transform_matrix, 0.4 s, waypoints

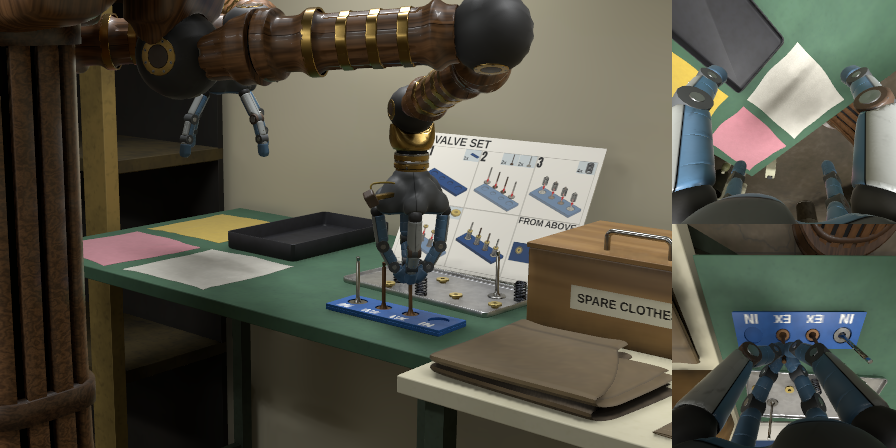R 501 -349 926, 0 0 -100, 71 70 0, 1, tips 0 -9 179, 10 0 180, 0 11 180, -12 0 179. L 586 199 1094, 0 0 -100, 0 -100 0, 195, tips 0 110 179, 110 0 179, 0 -110 179, -110 0 179. Base. Camera -951 -1441 1377, 74 64 -20, 66 -75 0
right matrix: -0.703 0.711 -0.003 0.501 0.711 0.703 -0.004 -0.349 -0.001 -0.005 -1.000 0.926; gripper: 0.001; thumb: 0.000 -0.009 0.179; index: 0.010 0.000 0.180; middle: 0.000 0.011 0.180; ring: -0.012 0.000 0.179
left matrix: 1.000 -0.005 0.001 0.586 -0.005 -1.000 -0.003 0.199 0.001 0.003 -1.000 1.094; gripper: 0.195; thumb: 0.000 0.110 0.179; index: 0.110 0.000 0.179; middle: 0.000 -0.110 0.179; ring: -0.110 0.000 0.179
base: 0.000 0.000 0.000

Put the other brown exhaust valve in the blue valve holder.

right matrix: -0.703 0.711 -0.004 0.501 0.711 0.703 -0.004 -0.348 0.000 -0.006 -1.000 0.926; gripper: 0.006; thumb: 0.000 -0.013 0.179; index: 0.013 0.000 0.180; middle: 0.000 0.014 0.180; ring: -0.015 0.000 0.180
left matrix: 1.000 -0.005 0.000 0.587 -0.005 -1.000 -0.003 0.199 0.000 0.003 -1.000 1.094
